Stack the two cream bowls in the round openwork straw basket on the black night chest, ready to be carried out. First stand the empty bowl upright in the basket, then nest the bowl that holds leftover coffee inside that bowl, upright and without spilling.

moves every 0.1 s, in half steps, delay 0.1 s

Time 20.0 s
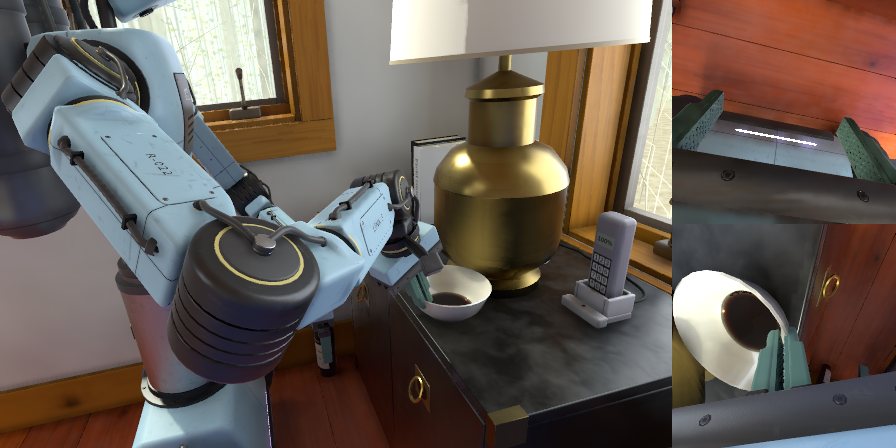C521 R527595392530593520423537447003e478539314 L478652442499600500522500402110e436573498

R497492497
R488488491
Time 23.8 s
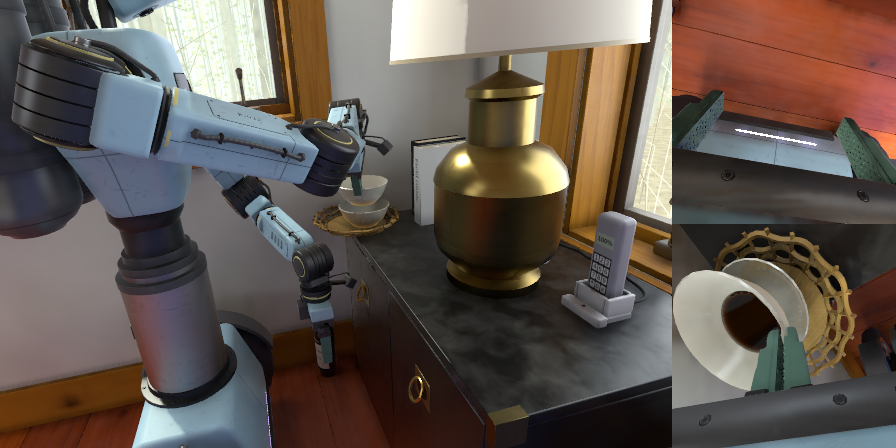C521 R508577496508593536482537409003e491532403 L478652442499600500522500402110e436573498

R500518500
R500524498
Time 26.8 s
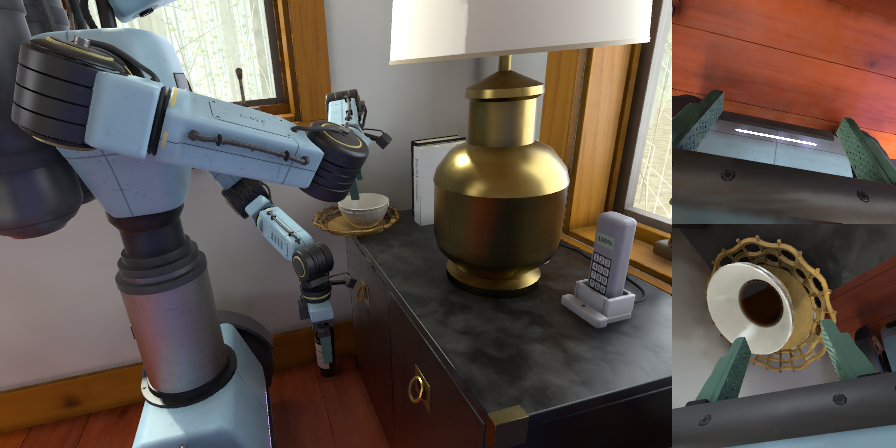C521 R506569488508593536482537409076e495532395 L478652442499600500522500402110e436573498

R496454481
R496468489500500500520
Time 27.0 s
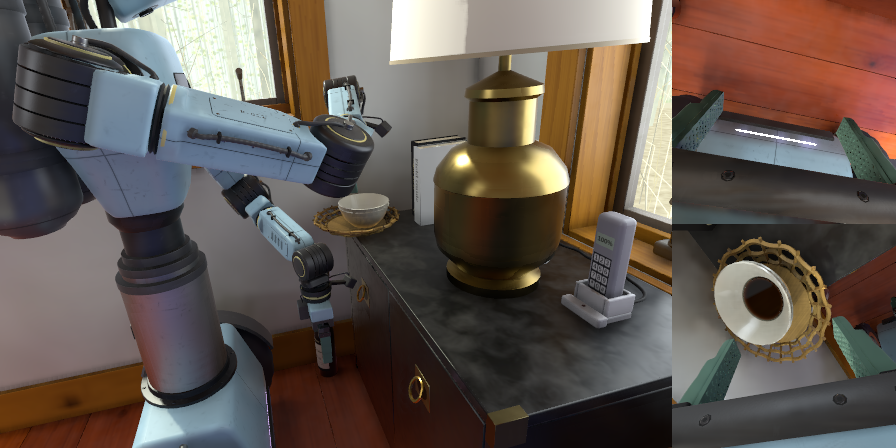C521 R506563486508593536482537409096e497530394 L478652442499600500522500402110e436573498

R497480493
R499490496
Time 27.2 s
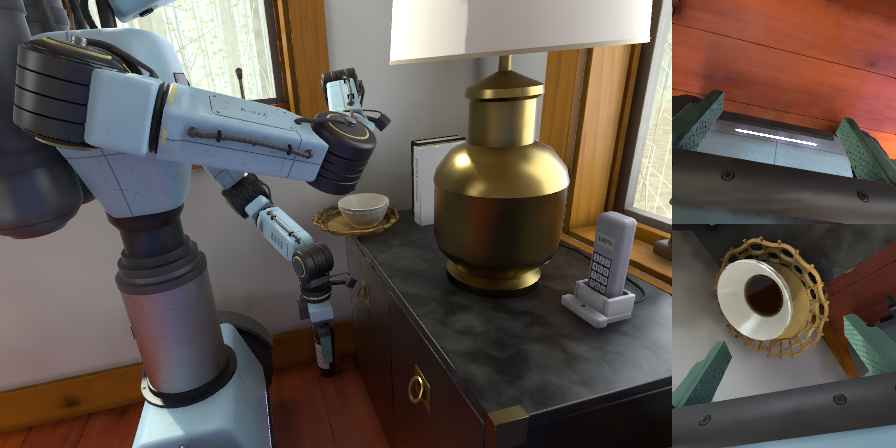C521 R506561485508593536482537409110e497529393 L478652442499600500522500402110e436573498

hold
hold
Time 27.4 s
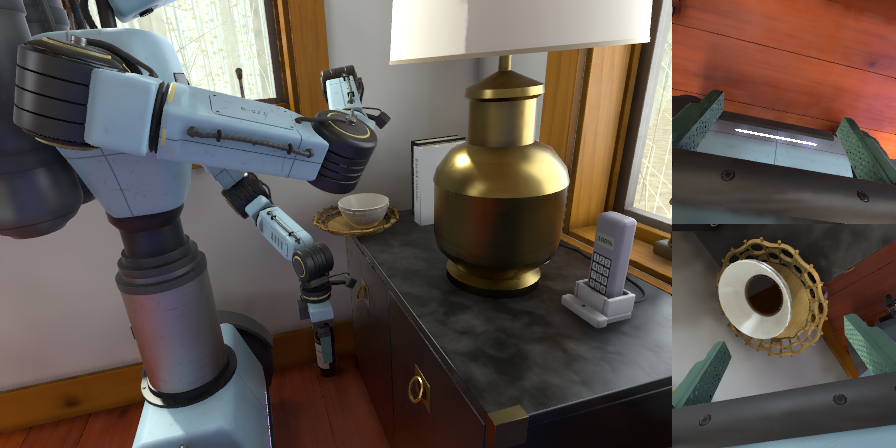C521 R506561485508593536482537409110e497529393 L478652442499600500522500402110e436573498

hold
hold
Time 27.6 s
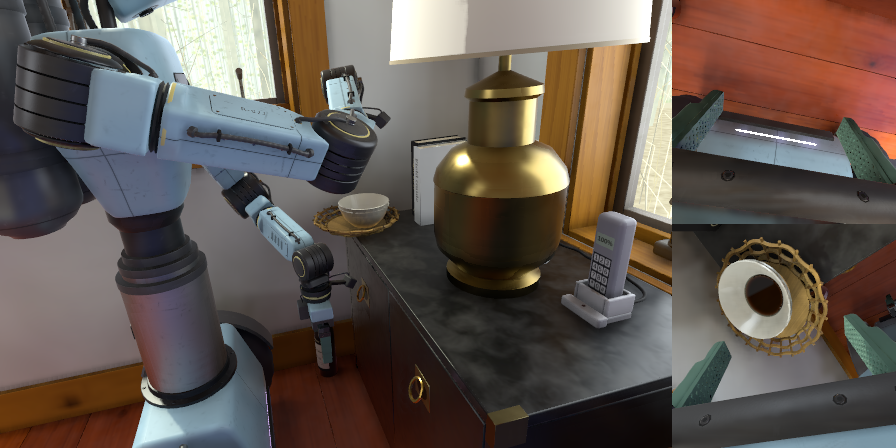C521 R506561485508593536482537409110e497529393 L478652442499600500522500402110e436573498

hold
hold
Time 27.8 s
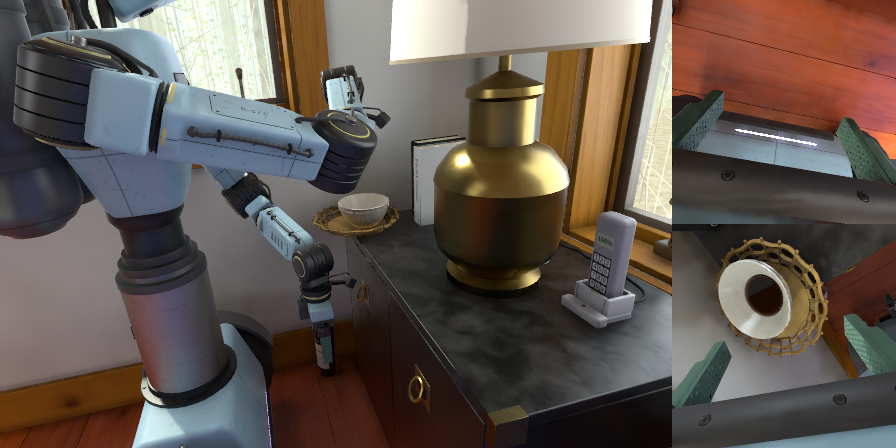C521 R506561485508593536482537409110e497529393 L478652442499600500522500402110e436573498

hold
hold
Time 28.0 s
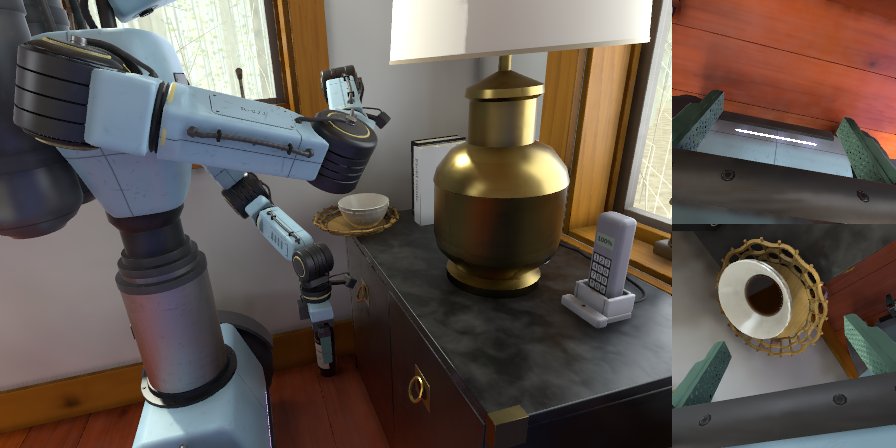C521 R506561485508593536482537409110e497529393 L478652442499600500522500402110e436573498

hold
hold
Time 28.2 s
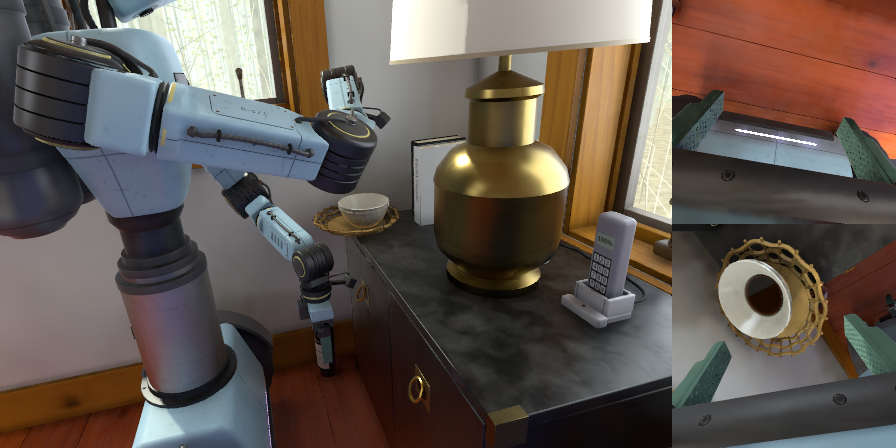C521 R506561485508593536482537409110e497529393 L478652442499600500522500402110e436573498

done
